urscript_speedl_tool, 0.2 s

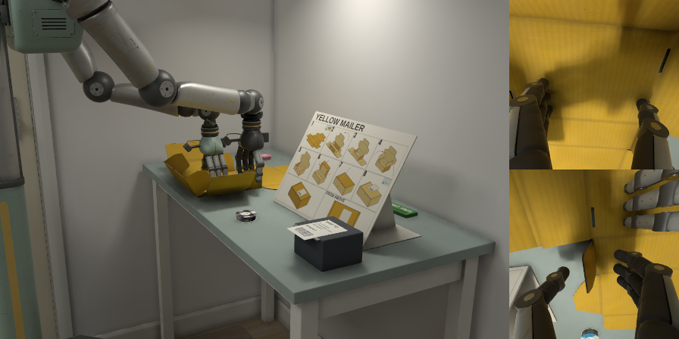R -10 472 1663, 0 100 0, -43 0 90, 67, tips 0 -48 145, 23 38 146, 0 37 146, -23 43 147. L -147 509 1748, 2 100 0, -43 1 90, 126, tips 0 76 145, 23 -74 146, 0 -74 147, -23 -74 147. Base. Camera 526, 0 27 96, 100 0 0

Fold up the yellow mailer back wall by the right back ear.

speedl(in_tool([0.000, 0.000, 0.010, 0.00, 0.00, 0.00]), a=5) # right
rq_move(135) # right
set_thumb([0.000, 0.008, 0.000]) # right
set_index([0.000, -0.014, 0.000]) # right
set_middle([0.000, -0.014, 0.000]) # right
set_ring([0.000, -0.014, 0.000]) # right
speedl(in_tool([0.000, 0.000, 0.000, 0.00, 0.00, 0.00]), a=5) # left
rq_move(17) # left
set_thumb([0.000, 0.000, 0.000]) # left
set_index([0.000, 0.000, 0.000]) # left
set_middle([0.000, 0.000, 0.000]) # left
set_ring([0.000, 0.000, 0.000]) # left
set_base([0.000, 0.000, 0.00])
